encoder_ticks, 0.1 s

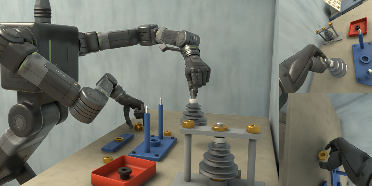R joints 53 -14 -93 95 6 -94 42, 321 205 828, 36 -27 -89, 64 76 2, 31, tips 15 15 124, 15 79 125, 6 44 74, -10 40 66, -22 39 59. L joints 102 31 -104 78 115 -43 -23, 586 66 998, 4 -8 -100, -49 87 -9, 1, tips 17 -37 124, 16 -60 125, 7 -45 63, -10 -43 56, -22 -42 51. Torso joints 294. Base. Camera 781 -1010 1168, -34 93 -15, 94 35 -1
2647,1889,986,3126,2117,976,2530,31,15,15,124,15,79,125,6,44,74,-10,40,66,-22,39,59,3209,2403,865,2932,3360,1560,1788,1,17,-37,124,16,-60,125,7,-45,63,-10,-43,56,-22,-42,51,294,0,0,2048

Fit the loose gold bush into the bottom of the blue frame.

2636,1891,988,3123,2105,980,2525,32,15,16,124,15,78,125,6,44,74,-10,40,66,-21,39,59,3215,2405,867,2935,3362,1556,1790,0,22,-78,99,25,-21,100,7,-45,62,-10,-43,56,-22,-42,51,294,0,0,2048
